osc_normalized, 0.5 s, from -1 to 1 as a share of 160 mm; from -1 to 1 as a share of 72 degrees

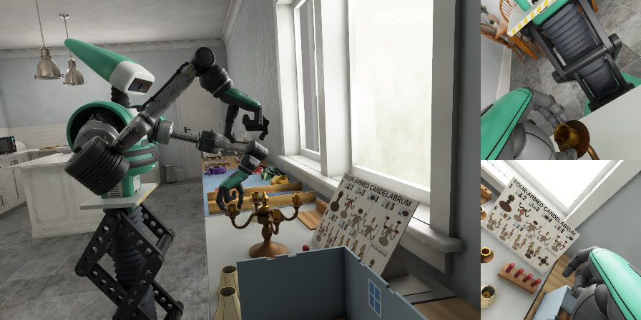R 436 -335 463, -1 0 -100, 98 18 -1, 40, tips 15 9 117, 15 85 118, 6 43 74, -10 40 66, -22 39 59. L 375 -53 199, 0 0 -100, 99 16 0, 36, tips 15 -22 124, 24 -73 126, 6 -72 125, -9 -39 63, -21 -38 57. Base. Camera 396 -1133 538, 2 99 -16, 100 -3 -8

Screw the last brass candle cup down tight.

[0.000, 0.000, 0.000, 0.000, 0.000, 0.000, 0.15, 0.000, 0.000, 0.000, 0.000, 0.000, 0.000, 0.000, 0.000, 0.000, 0.000, 0.000, 0.000, 0.000, 0.000, 0.000, -0.001, 0.002, -0.001, 0.002, 0.004, 0.774, 0.24, 0.000, 0.000, 0.000, 0.000, 0.000, 0.000, 0.000, 0.000, 0.000, -0.006, -0.006, 0.004, -0.002, 0.000, 0.009, 0.000, 0.000, 0.000]
